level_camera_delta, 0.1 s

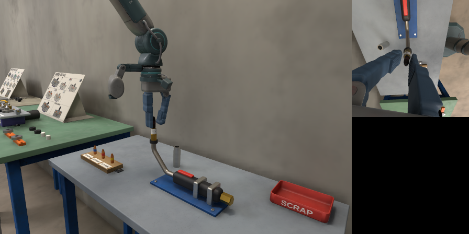R -75 182 692, 0 100 -1, -88 0 -48, 21. Camera 369, 1 22 97, 100 -2 0

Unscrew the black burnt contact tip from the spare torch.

R498500504500562500500
